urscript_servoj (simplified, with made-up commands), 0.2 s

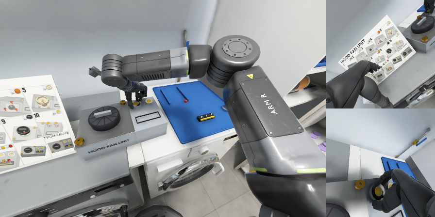R joints 122 14 -108 89 79 -91 109, 563 -57 113, 0 1 -100, 80 -60 0, 51, tips 15 13 124, 24 79 125, 6 80 126, -10 40 62, -21 39 57. L joints 125 100 -75 124 97 -92 20, 332 422 204, 0 0 -100, -100 9 0, 96, tips 15 12 123, 21 -106 124, 4 -106 125, -13 -107 122, -28 -104 102. Torso joints 204. Base. Head -20 35. Camera 142 -28 445, 69 -28 -67, -34 -94 5
right: servoj([2.1252, 0.2406, -1.8786, 1.5469, 1.3733, -1.5871, 1.9005])
right: rq_move(120)
right: set_thumb([0.015, 0.013, 0.124])
right: set_index([0.024, 0.079, 0.125])
right: set_middle([0.006, 0.080, 0.126])
right: set_ring([-0.010, 0.040, 0.062])
right: set_little([-0.021, 0.039, 0.057])
left: servoj([2.1799, 1.7446, -1.3158, 2.1588, 1.6941, -1.6062, 0.3488])
left: rq_move(0)
left: set_thumb([0.015, 0.012, 0.123])
left: set_index([0.021, -0.106, 0.124])
left: set_middle([0.004, -0.106, 0.125])
left: set_ring([-0.013, -0.107, 0.122])
left: set_little([-0.028, -0.104, 0.102])
set_torso([0.204])
set_base([0.000, 0.000, 0.0000])
set_head([-0.3503, 0.6103])

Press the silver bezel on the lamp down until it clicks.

right: servoj([2.1369, 0.2429, -1.8679, 1.5421, 1.3831, -1.5990, 1.8879])
right: rq_move(177)
right: set_thumb([0.015, 0.025, 0.124])
right: set_index([0.024, 0.067, 0.125])
right: set_middle([0.006, 0.068, 0.126])
right: set_ring([-0.010, 0.040, 0.066])
right: set_little([-0.021, 0.039, 0.059])
set_base([0.000, 0.000, -0.0002])
